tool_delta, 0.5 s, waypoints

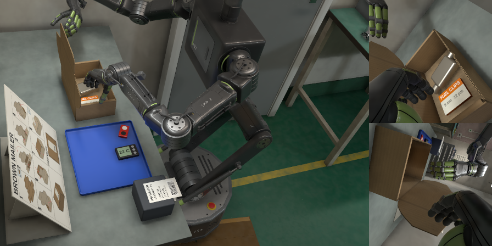R -289 1128 1441, -59 42 -69, 76 0 -65, 69, tips 15 5 124, 21 89 126, 4 88 125, -12 89 122, -28 91 109. L -103 1190 1174, -23 97 -9, 41 1 -91, 66, tips 14 -6 125, 21 -87 125, 4 -87 125, -13 -88 122, -28 -89 109. Base. Camera 2112, 14 73 66, 98 -19 0

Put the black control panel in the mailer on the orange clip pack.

R500500500500500500499t500500500i500500500m500500500r500500500l500499500 L544694486501499501499t501499500i500501500m500500500r500501500l500501500
